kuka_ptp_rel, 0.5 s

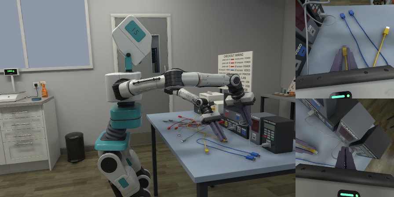R joints 103 35 -110 57 -74 58 -27, 709 -290 133, 43 15 -89, 67 -71 21, 3. L joints 82 -5 -104 51 -77 31 -15, 604 -202 18, 30 -64 -71, -91 -42 0, 15. Torso joints 323. Base. Camera 192 -1325 444, -1 99 -15, 100 0 -5

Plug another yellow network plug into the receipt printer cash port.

R: PTP_REL {A1 0.02, A2 0.04, A3 -0.01, A4 0.07, A5 -0.02, A6 -0.01, A7 0.03}
R: GRIP(0.0)
L: PTP_REL {A1 16.59, A2 4.86, A3 -8.05, A4 18.96, A5 -8.17, A6 1.31, A7 31.32}
L: GRIP(0.0)
